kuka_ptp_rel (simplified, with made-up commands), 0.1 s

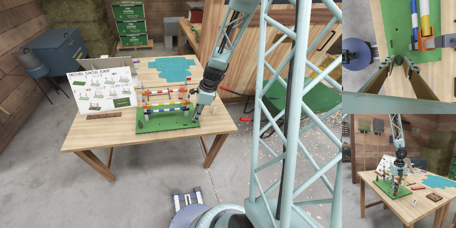R joints -3 37 125 23 19 76, 646 71 81, 1 12 -99, 100 -9 0, 32. Torso joints 146. Base. Camera 58 213 754, 66 2 -75, 4 -100 0

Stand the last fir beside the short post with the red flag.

PTP_REL {A1 0.01, A2 0.17, A3 0.02, A4 0.22, A5 -0.16, A6 -0.24}
GRIP(26.1)
